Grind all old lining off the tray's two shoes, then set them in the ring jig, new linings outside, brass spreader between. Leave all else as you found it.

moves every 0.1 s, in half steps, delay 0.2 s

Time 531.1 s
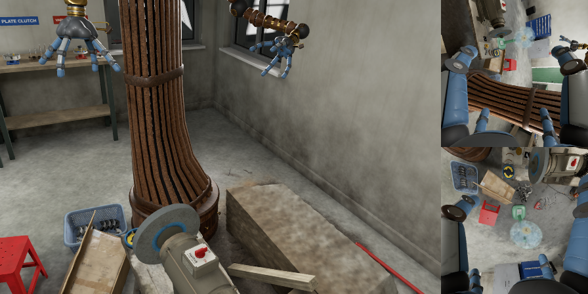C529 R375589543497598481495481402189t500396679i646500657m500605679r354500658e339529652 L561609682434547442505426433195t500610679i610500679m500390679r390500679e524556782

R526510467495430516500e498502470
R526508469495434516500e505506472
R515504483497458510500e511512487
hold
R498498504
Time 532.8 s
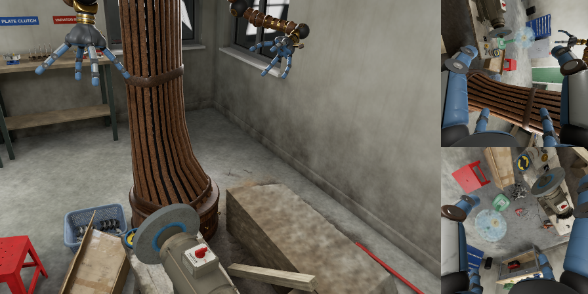C529 R382593534496597474558481421189t500396679i646500657m500605679r354500658e341531646 L561609682434547442505426433195t500610679i610500679m500390679r390500679e524556782

R498524502e500528498 L498524502e500530502
R498528502e500532498 L498528502e500532502
R498536504e500538498 L498536502e500538500
R498542502e500542500 L498542502e500542500
R498548502e502544500 L498548502e500544498
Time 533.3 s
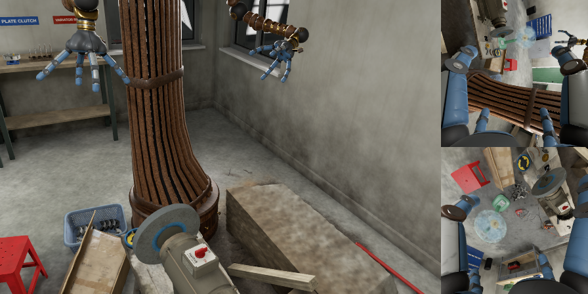C529 R382600534496597474558481421189t500396679i646500657m500605679r354500658e341539646 L561616682434547442505426433195t500610679i610500679m500390679r390500679e524564782

R498552502e504546502 L498552502e500544498
R498548502e502544502 L498548502e500542498
R500540502e500542500 L498542504e500542500
R500540504e500542500 L498542504e498542500
R498540504e500542500 L498542502e500542500
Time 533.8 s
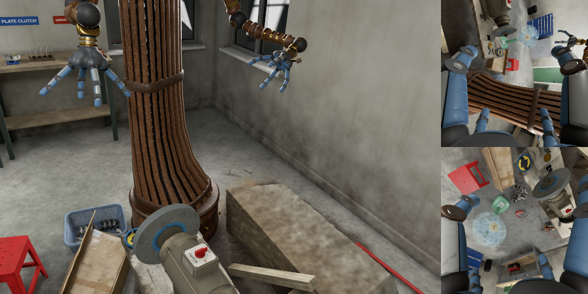C529 R382613534496597474558481421189t500396679i646500657m500605679r354500658e341551646 L561629682434547442505426433195t500610679i610500679m500390679r390500679e524576781

R498538502e500540498 L498538502e500542500
R498538502e500540498 L498538502e500540500
R498538502e500540500 L500536502e500540500
R498540502e500542500 L500538502e500540500
R498538502e500542498 L498540502e500542502
